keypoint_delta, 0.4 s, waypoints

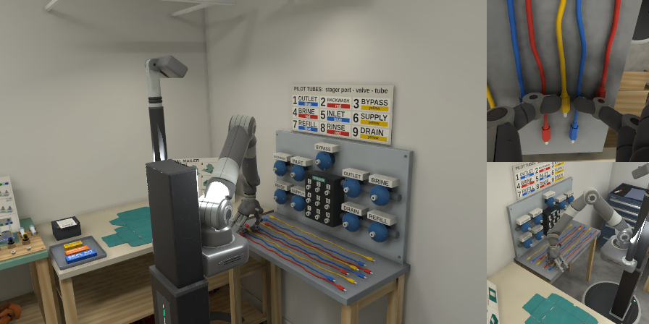R -1 802 1843, -6 100 1, -83 -5 -56, 16, tips 0 -21 158, 30 122 159, 0 18 159, -30 122 159. Base. Camera 810, -1 23 97, 100 4 0

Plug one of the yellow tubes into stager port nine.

R497502489505500504497499499t500500500i500503498m500502501r500503498 B500500500
